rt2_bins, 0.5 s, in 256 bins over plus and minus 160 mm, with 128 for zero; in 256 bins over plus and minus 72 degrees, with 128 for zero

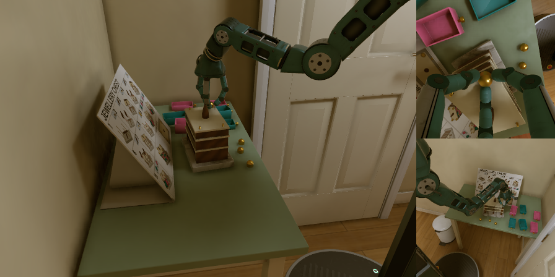R 593 -54 954, 0 0 -100, -92 40 0, 21, tips 0 -19 152, 17 10 152, -17 10 152. Base. Camera 254 797 1331, 33 -81 -49, -93 -37 -1

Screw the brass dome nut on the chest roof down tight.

0 128 128 128 128 128 129 252 128 137 123 116 121 120 140 121 121 128 128 128
